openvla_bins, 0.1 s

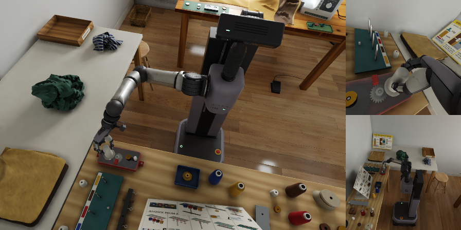R -300 157 913, 15 81 56, -87 38 -31, 28, tips 13 18 104, 20 59 105, 5 60 105, -8 35 52. Base. Camera 1728, 6 -55 -83

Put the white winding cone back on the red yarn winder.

128 127 127 128 128 128 42 128 128 128 128 128 128 128 128 128 128 128 128 128 128 128
